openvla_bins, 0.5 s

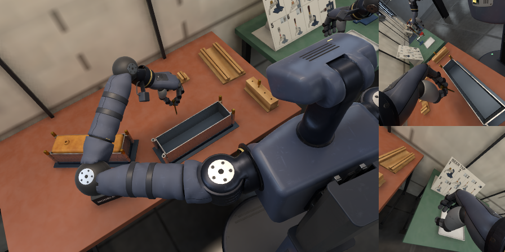R 527 -336 1026, 13 55 82, -37 -74 56, 21, tips 15 29 124, 21 65 125, 4 65 125, -13 65 122, -27 67 109. L -54 -85 950, 13 54 83, -92 38 -10, 3, tips 15 -36 124, 24 -52 125, 6 -56 125, -10 -43 56, -22 -42 51. Base. Camera 946, -13 -55 -83

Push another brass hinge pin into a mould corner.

128 128 128 128 128 128 56 128 128 128 128 128 128 128 128 128 128 128 128 128 128 128 63 180 123 128 128 128 0 128 128 128 128 128 129 128 129 127 128 128 128 128 128 128 128 128 128
